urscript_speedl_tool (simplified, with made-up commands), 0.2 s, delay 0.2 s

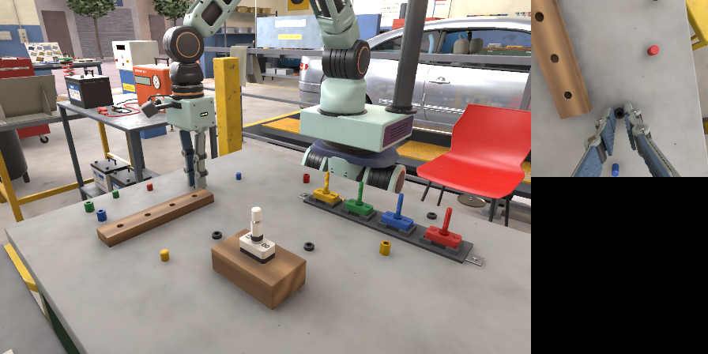R -158 297 687, 0 100 0, -73 0 68, 16. Base. Camera 1201, 0 39 92, 100 1 0

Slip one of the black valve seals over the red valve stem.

speedl(in_tool([0.000, -0.005, -0.064, 0.00, 0.00, 0.00]), a=5)
rq_move(254)
set_base([0.000, 0.000, 0.00])
